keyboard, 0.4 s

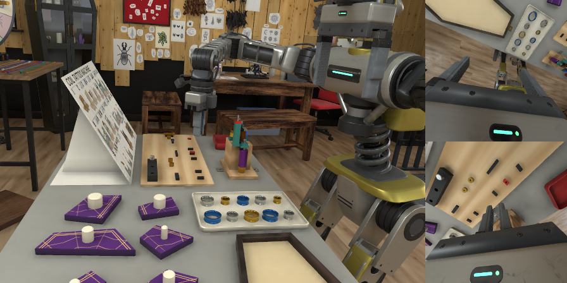R -22 283 989, -1 100 -1, 40 1 92, 14. L 217 64 564, 0 100 0, -35 0 94, 110. Base. Camera 383, 2 30 95, 100 -7 0

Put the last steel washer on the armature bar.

R> d60 r51 s2 e30 x14
